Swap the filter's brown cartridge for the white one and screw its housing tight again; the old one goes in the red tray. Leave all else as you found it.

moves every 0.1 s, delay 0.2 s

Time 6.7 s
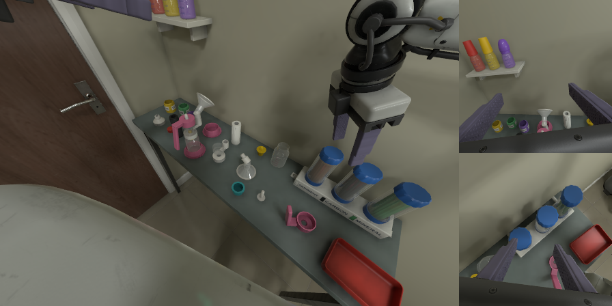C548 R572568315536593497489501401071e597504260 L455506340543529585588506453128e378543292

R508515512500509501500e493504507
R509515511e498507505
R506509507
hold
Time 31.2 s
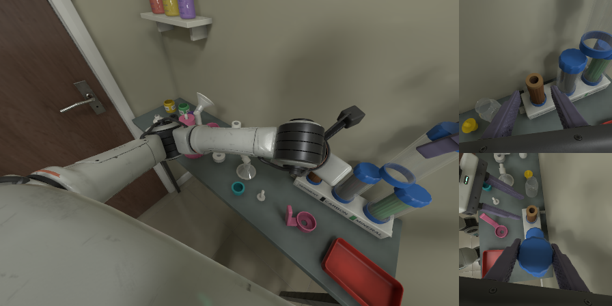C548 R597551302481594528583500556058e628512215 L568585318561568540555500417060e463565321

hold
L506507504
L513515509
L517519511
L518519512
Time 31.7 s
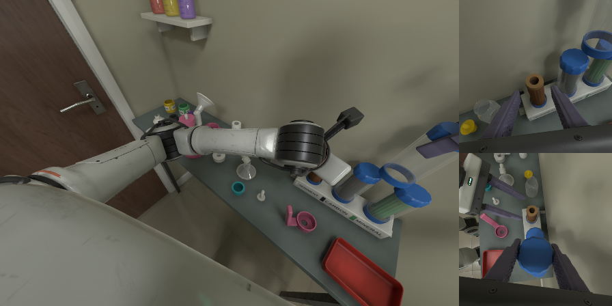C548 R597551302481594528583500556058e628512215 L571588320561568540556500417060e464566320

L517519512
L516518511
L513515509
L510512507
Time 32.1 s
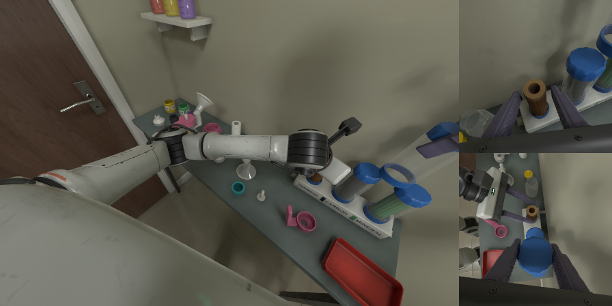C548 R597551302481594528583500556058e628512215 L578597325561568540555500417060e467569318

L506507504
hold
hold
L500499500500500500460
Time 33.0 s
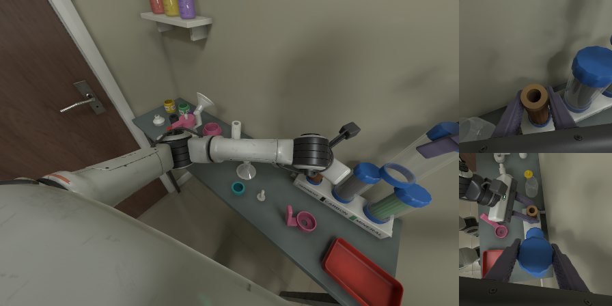C548 R597551302481594528583500556058e628512215 L581600327561568540555500417039e468569317

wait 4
L500487500
L499474499
L497469494500501500500
L495470486500502500500
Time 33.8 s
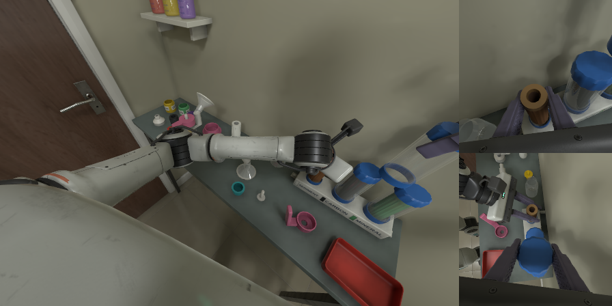C548 R597551302481594528583500556058e628512215 L581594327561568540555500417039e469567318

L489479472500504501500
L485489458500507500500
L482494451500508500500
L482496449500508501500
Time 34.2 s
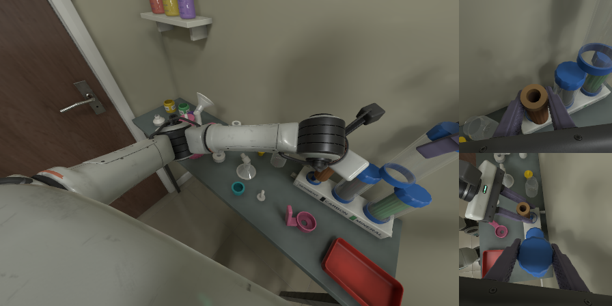C548 R597551302481594528583500556058e628512215 L577585315564568536550500413039e469564319

L484497448499509501500
L485497447499510500500
L488497446500511500500
L494498446500513501500
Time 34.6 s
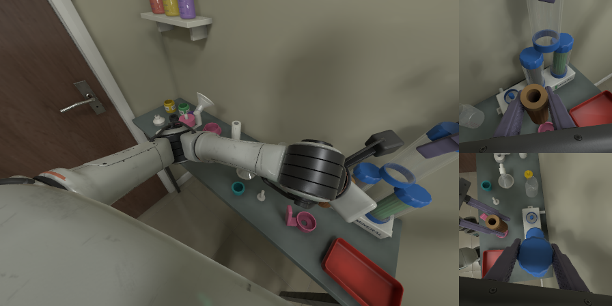C548 R597551302481594528583500556058e628512215 L569583292568568527537500407039e470566318

L509502448499518501500
L525507454500521500500
L535512462500521500500
L538515470499520500500
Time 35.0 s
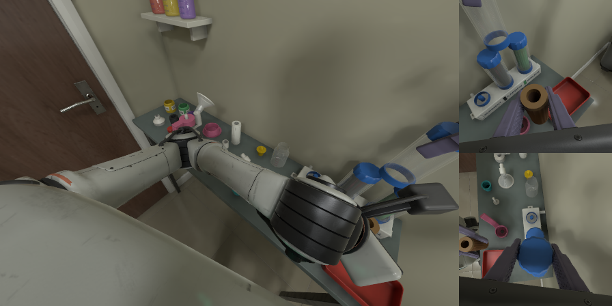C548 R597551302481594528583500556058e628512215 L572584270572569510513501401039e477567315

L531521480499515499500
L520526489500509499500
L510526495500504499500
L504522499
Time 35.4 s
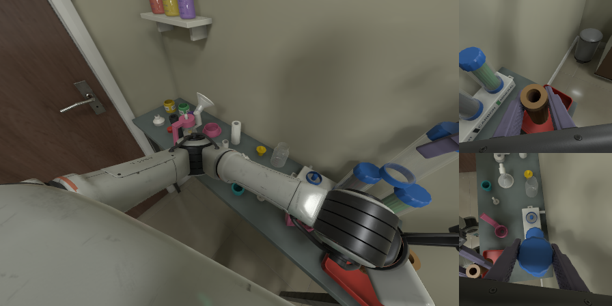C548 R597551302481594528583500556058e628512215 L585593260572569493490500401039e482569311

L501513501
hold
hold
hold
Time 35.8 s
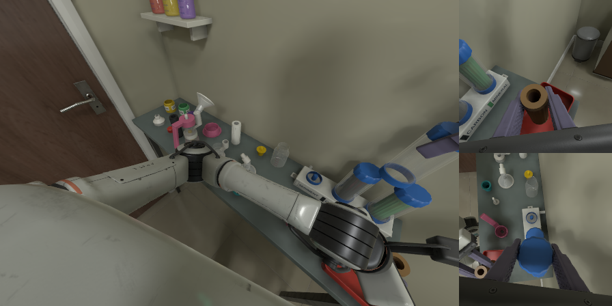C548 R597551302481594528583500556058e628512215 L586599260573568492489500401039e480572310

L500508501
L500517500
L500520500
L500519500
L499515500
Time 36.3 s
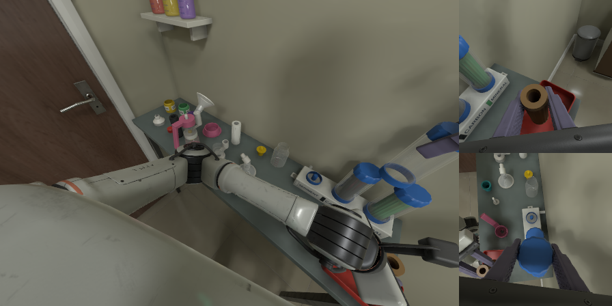C548 R597551302481594528583500556058e628512215 L587604260573568492489500401039e479575309

L499511500
L500506500
hold
hold
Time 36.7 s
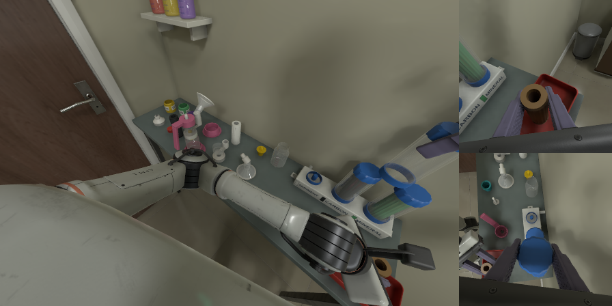C548 R597551302481594528583500556058e628512215 L587609260573568492489500401039e477577308

L500502500500500500521
hold
hold
hold
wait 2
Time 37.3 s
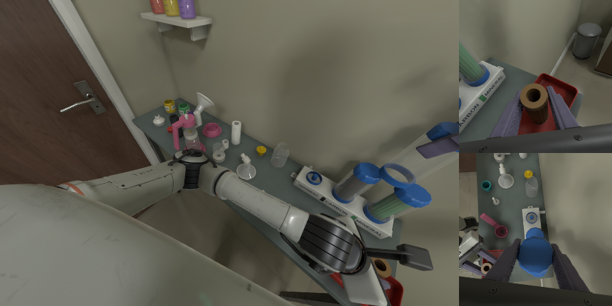C548 R597551302481594528583500556058e628512215 L586610260573568492489500401060e477578308

L499498500e501495503
L497487501e502490506
L495474501e503488507
L493465501
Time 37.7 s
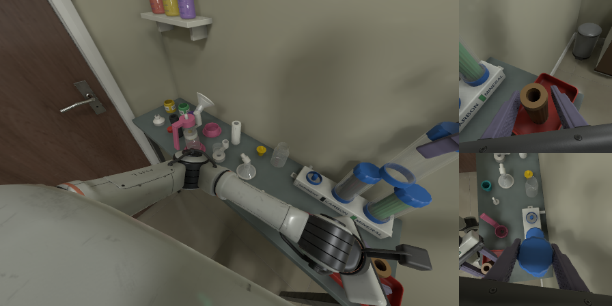C548 R597551302481594528583500556058e628512215 L586609260573568492489500401060e477576309

L491462502500500501500
L487462509500496501500
L483464519500491502500
L477472532500486502500
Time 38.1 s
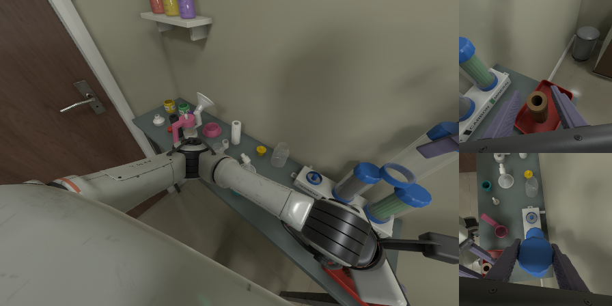C548 R597551302481594528583500556058e628512215 L582593261573568493490500401060e479568313

L473481541500483502500
L471487545500481502500
L469491546500481502500
L468495546500481501500
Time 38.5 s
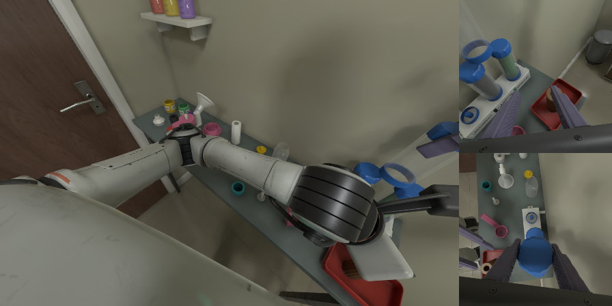C548 R597551302481594528583500556058e628512215 L572582276571570508512500401060e473564318

L468497546500481501500
L467497545500482501500
L466498545500482501500
L466499545500481501500e472495507
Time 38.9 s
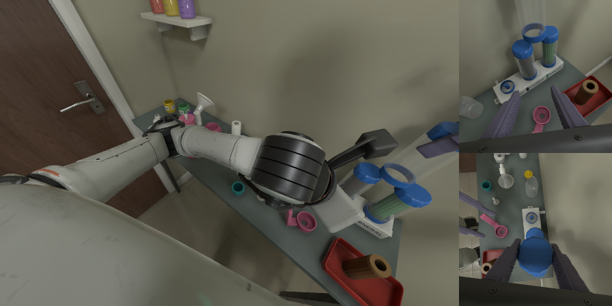C548 R597551302481594528583500556058e628512215 L558579296564571528540500408060e461563322

L466499544500482500500e469484509
L466499544501482500500e468484508
L466499544501482500500
L466499544501482499500
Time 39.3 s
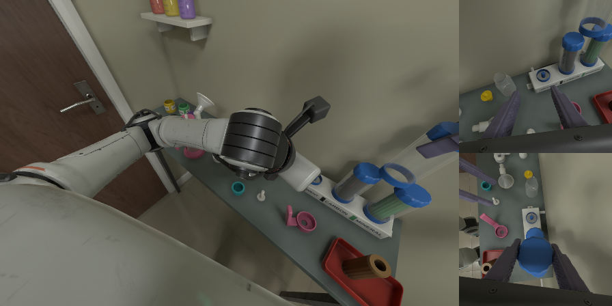C548 R597551302481594528583500556058e628512215 L542579316554571544564500423060e446558326

L465500544502483499500
L466501543502483499500
L466501543502483499500
L466503544502483500500
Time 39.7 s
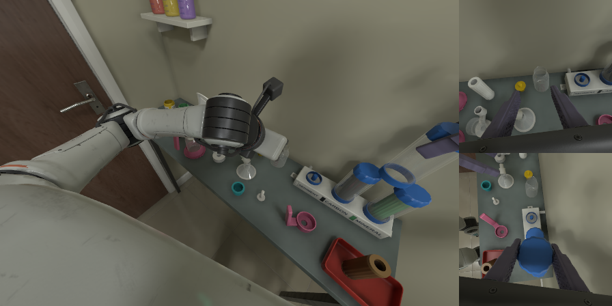C548 R597551302481594528583500556058e628512215 L527579336541570558582500442060e433558325

L468507544502482500500
L471512542501483500500
L476517539501485500500
L485523532501490500500
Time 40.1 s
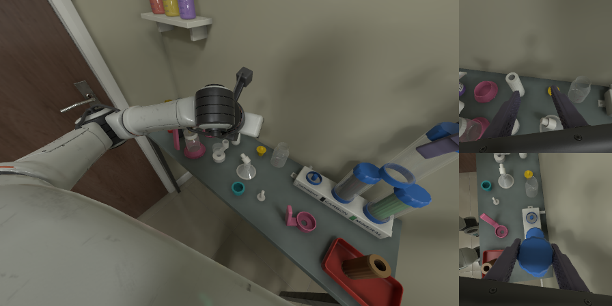C548 R597551302481594528583500556058e628513215 L513581356525568569594500466060e425559323

L494527524501495500500
L499525516500498500500
L501519511500499500500
L501510505
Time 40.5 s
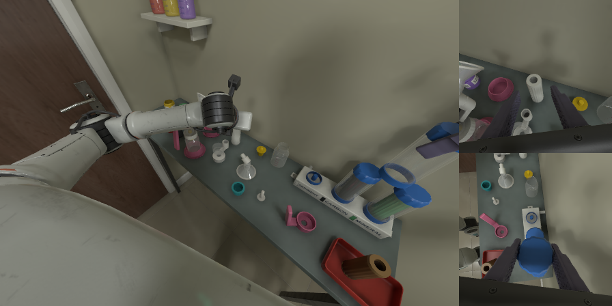C548 R597551302481594528583500556058e628512215 L507592369515568572598500479060e423562321

L500503501
hold
hold
L502507508
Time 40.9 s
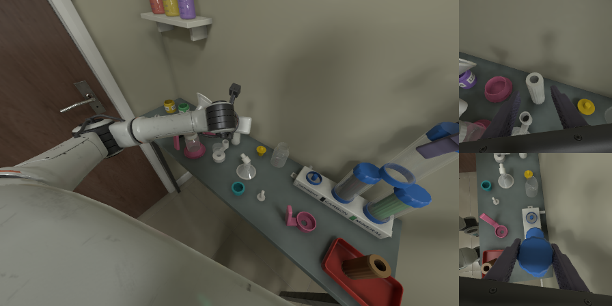C548 R597551302481594528583500556058e628512215 L507596371515568572598500480060e423563321

L503515516
L504519520e503502500
L504520521e504502501
L504518521
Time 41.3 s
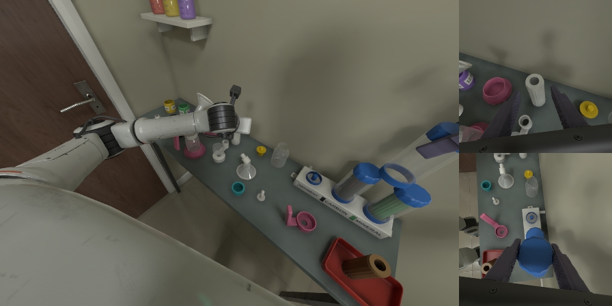C548 R597551302481594528583500556058e628512215 L508600376515568572598500480060e424564321

L504518520
L503515517
L502512513
L502506507
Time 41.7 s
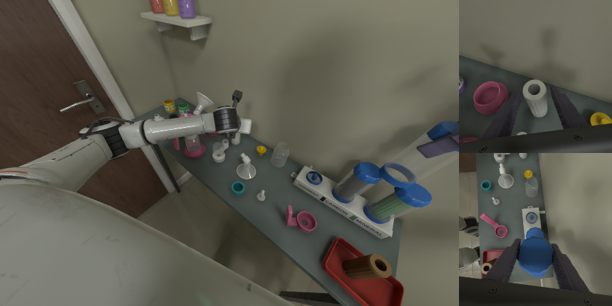C548 R597551302481594528583500556058e628512215 L510608385515568572598500480060e427566321

hold
hold
L500500500500500500460
L500500500500500500460
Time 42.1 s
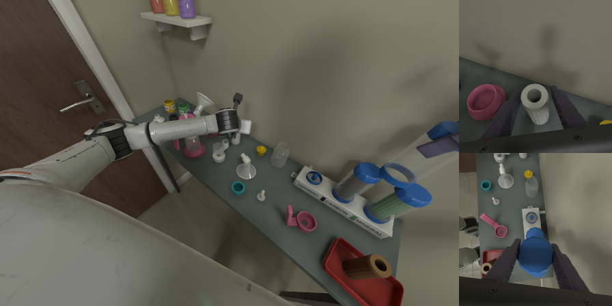C548 R597551302481594528583500556058e628512215 L511610388515568572598500479060e427566321

L500500500500500500460
hold
L499500500500500500460
L500500500500500500490
L500500500500500500490
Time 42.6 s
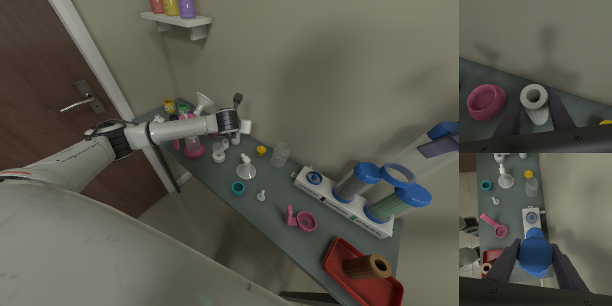C548 R597551302481594528583500556058e628512215 L510610388515568572598500479039e427566321

L500500500500500500490
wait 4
L500487500
L501473499
L502464498500501500500
L505461495500503500500
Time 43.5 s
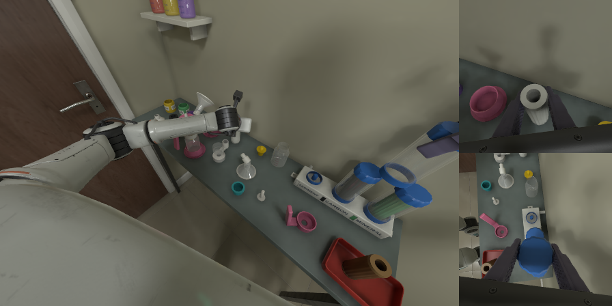C548 R597551302481594528583500556058e628512215 L511604387515568572598500479039e427564322

L514462486500507500500
L523465477500511500500
L530472472500512500500
L535477469500512500500e516490506
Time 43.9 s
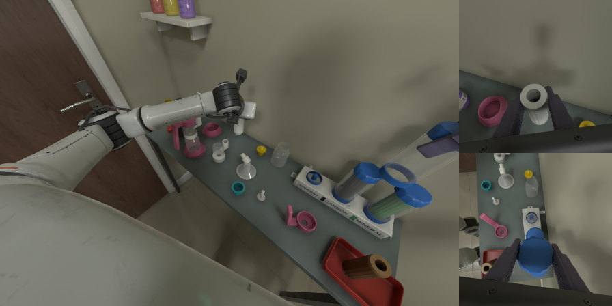C548 R597551302481594528583500556058e628512215 L516588381523568570595500469039e428558324

L537481468500511500500
L538484467499510500500
L539487466499510500500
L539488467500511500500
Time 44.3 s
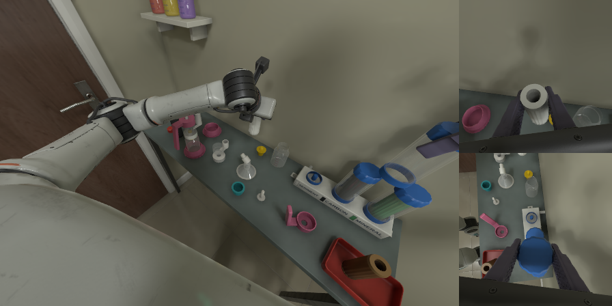C548 R597551302481594528583500556058e628512215 L532579367534568565589500454039e438555327

L539490467500511500500
L540493466500512499500
L540496465500512499500
L540498465500512500500
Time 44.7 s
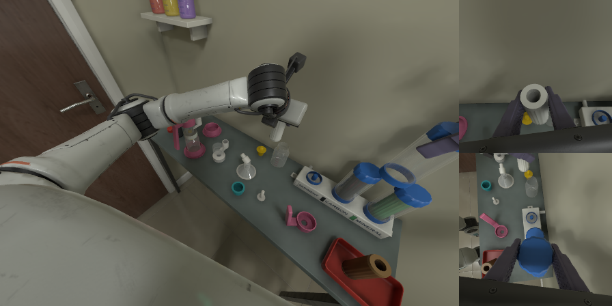C548 R597551302481594528583500556058e628512215 L550575352545568558579500439039e451554327

L540501466500512500500
L540506467500512499500
L540511470500512499500
L537515475500512500500
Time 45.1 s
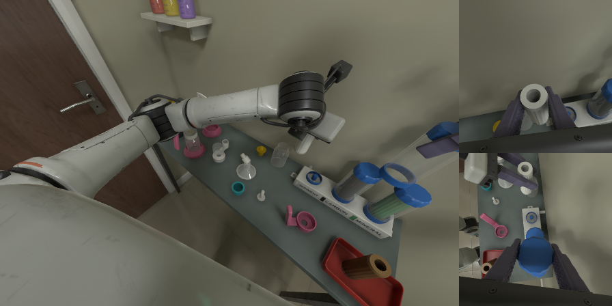C548 R597551302481594528583500556058e628512215 L570576335556568548565500424039e463554325

L528522482500509500500
L517527489500506499500
L508526495
L503521499
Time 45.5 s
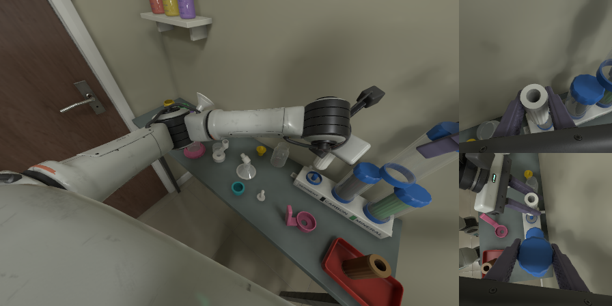C548 R597551302481594528583500556058e627512215 L581585328561568541556500417039e470558321

L501512500
L499504500
hold
hold
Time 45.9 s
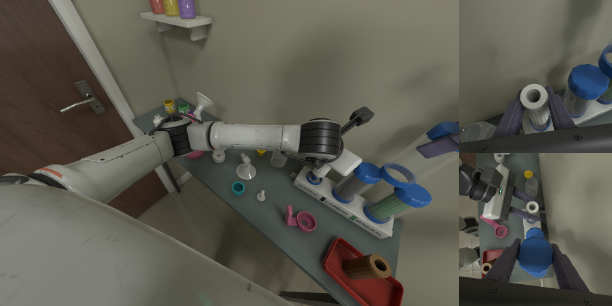C548 R597551302481594528583500556058e628512215 L582591327561568541556500417039e470562320

L500504500
L500509499
L500512500
L500511500
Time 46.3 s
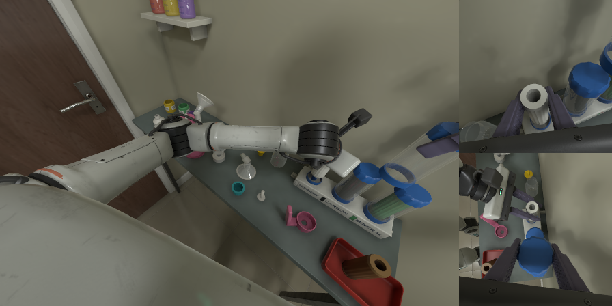C548 R597551302481594528583500556058e628512215 L581594327561568541556500417039e469563320

L499511500e497502500
L500511500
L500510500
L500508500
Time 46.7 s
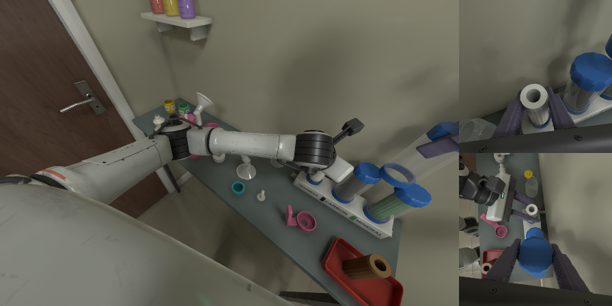C548 R597551302481594528583500556058e628512215 L581598327561568541556500417039e468564320

L500504500
hold
hold
L500502500500500500521
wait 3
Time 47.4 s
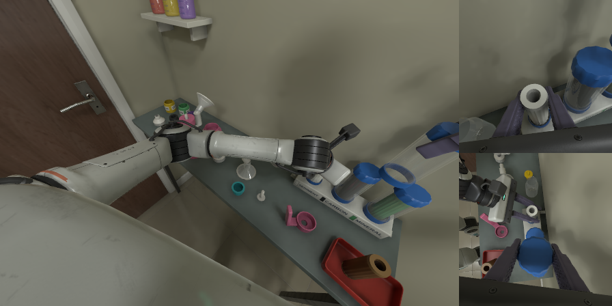C548 R597551302481594528583500556058e628512215 L582600327561567541556500417039e468565319

hold
hold
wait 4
L497493498
L493482496
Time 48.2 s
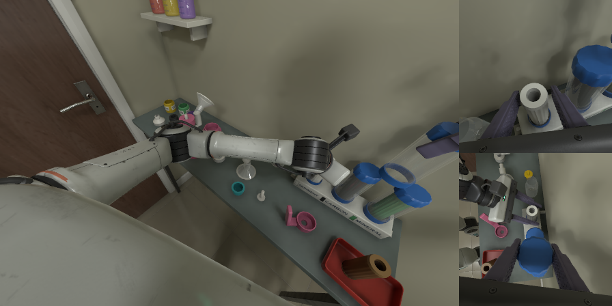C548 R597551302481594528583500556058e628512215 L581601327561567541556500417060e468566319

L490470494
L487463492
L482462493499500501500
L474464497
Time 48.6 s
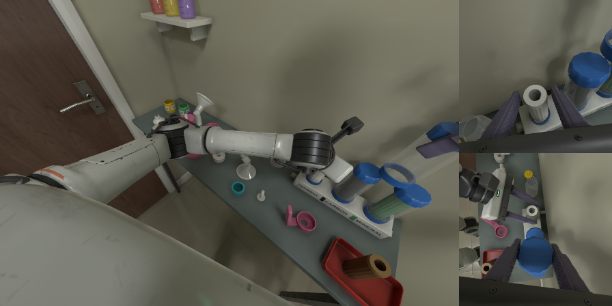C548 R597551302481594528583500556058e628512215 L578591325562567541556500417060e467561321

R496500505 L465468503499499501500
R487500513 L458473507499498502500
R479500521 L454480510499497502500
R474499526e489489527 L452487511499497502500
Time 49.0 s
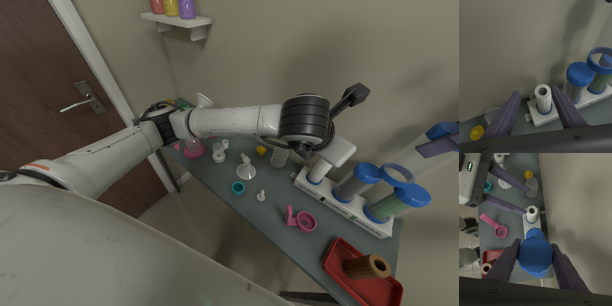C548 R594551305481594528583500556058e627512218 L562574325560569541557500418060e457555326

R471499529e486488530 L454494511498497502500
R470499531e484490532 L459500510498498502500
R472503530 L466504508499498502500
R477508525 L473505506
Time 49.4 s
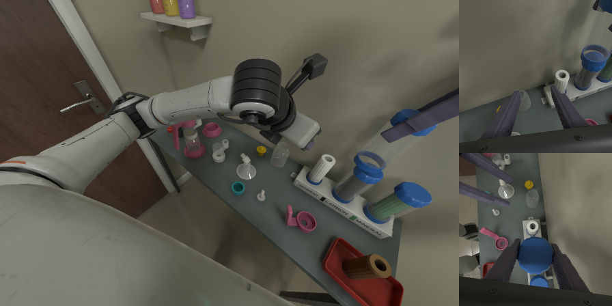C548 R584551316481594528583500556058e621507231 L545570329557571542560499420060e440553327

R484512517 L483504503
R492516508 L493502501
R497514503
R500507500
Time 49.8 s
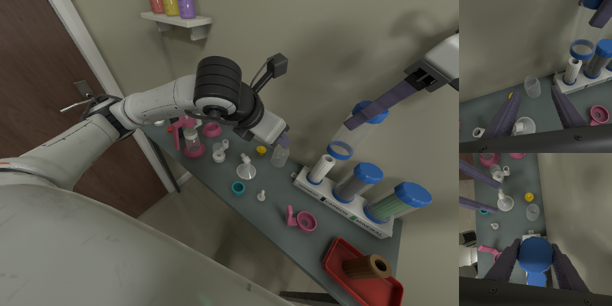C548 R574555326481594528583500556058e617507239 L534572332556572542561500421060e432554326

hold
hold
hold
hold
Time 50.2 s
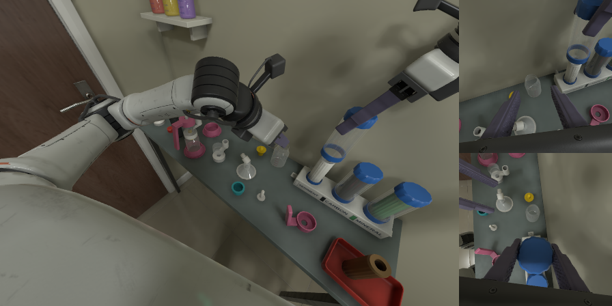C548 R574558326481594528583500556058e617508239 L534572332555572542561500421060e432554326

R501508500
R501518501
R501527501
R500531500
R500534499
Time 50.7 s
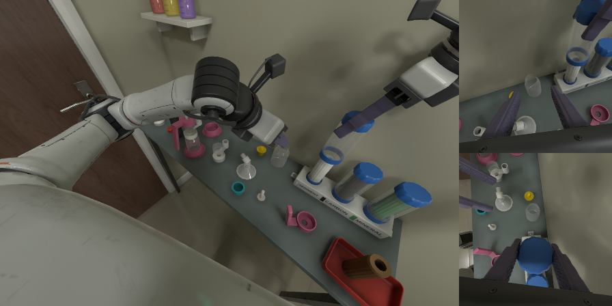C548 R574564326481594528583500556058e619511239 L534572332555572542561500421060e432554326

R500535500e504511499
R500531500
R500526500
R500520500
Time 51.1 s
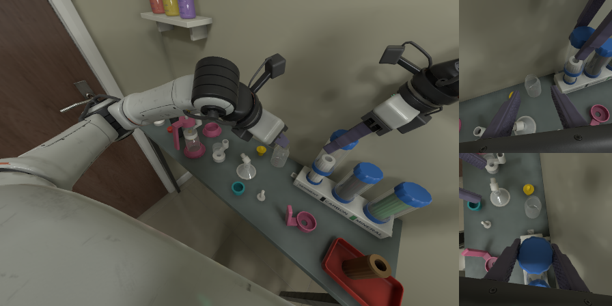C548 R574579326481594528583500556058e620517240 L534572332555572542561500421060e432554326

R500516500
R500513500
R500511499
R500506499
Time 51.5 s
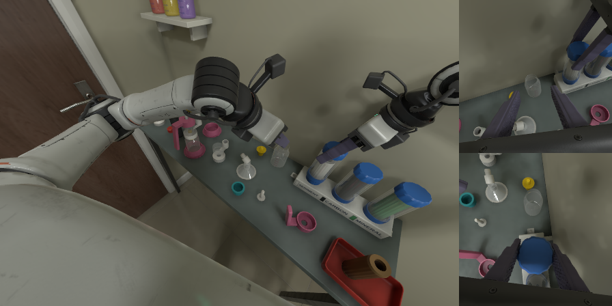C548 R574588326481594528583500556058e621520240 L534572332555572542561500421060e432554326

R500504500
hold
hold
R501504500500508500500
R502504501500518500500
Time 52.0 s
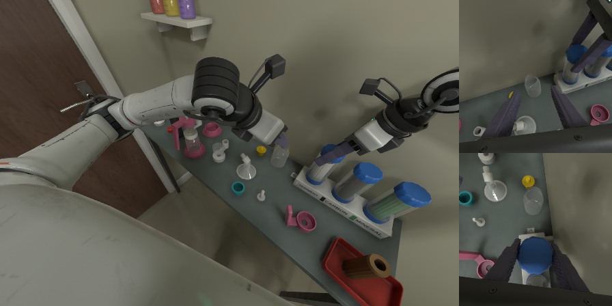C548 R574589326481594528583500556058e621521240 L534572332555572542561500421060e432554327

R503504501500532500500
R505504501500544500500
R505504500499548500500e486482514
R505504500499549500500
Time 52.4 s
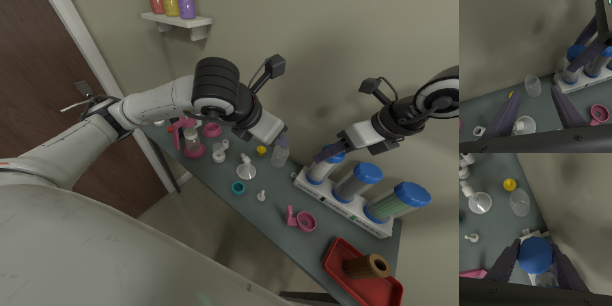C548 R576589327495594534599500513058e620517241 L534572332555572542561500421060e432554327

R505504499499550500500
R505504498499550500500
R505503497499550500500
R504503496499550500500 L500500501
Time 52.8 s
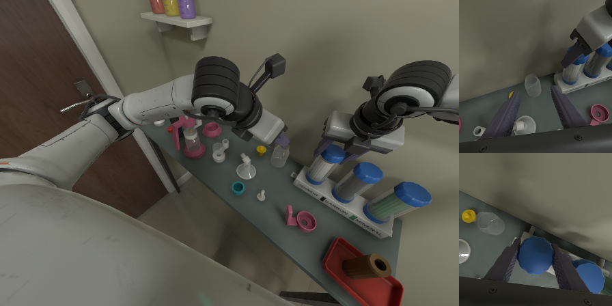C548 R578589326520594528581500442058e611511250 L534572332555572542561500421060e432554327

R503503496500550500500e473497524
R503503495500550500500e474499522
R502503495500550500500
R501503495500549500500
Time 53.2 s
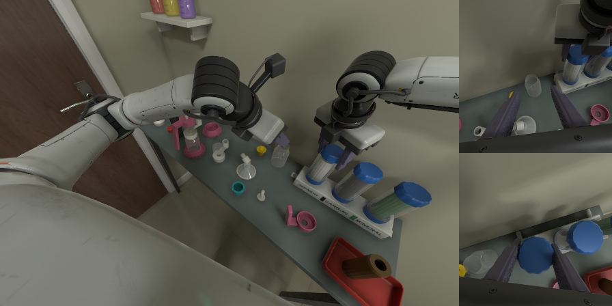C548 R579589324533594507519500402058e600509261 L534572332555572543561500421060e432554326

R500502496500541500500
R500502497500532500500
R500502498500518500500
R500502499500506500500
